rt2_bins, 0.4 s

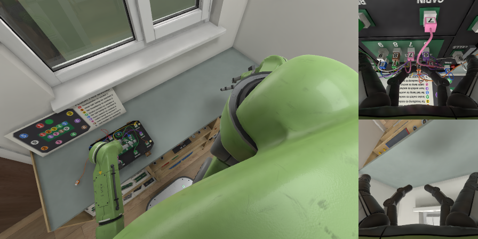R 323 -622 208, 44 -24 -87, 48 88 0, 126, tips 18 -98 131, 18 104 128, -18 21 146, -18 -22 147. L 479 83 53, 47 -2 -88, 6 100 1, 126, tips 18 99 131, 18 -104 128, -18 -10 145, -18 14 147. Base. Camera 84 -41 789, 39 -29 -87, -60 -80 0

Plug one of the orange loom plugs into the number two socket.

0 128 128 128 128 128 128 0 128 128 128 128 128 128 128 128 128 128 128 128 128 128 126 128 128 128 0 128 128 128 128 128 128 128 128 128 128 128 128 128 128 128
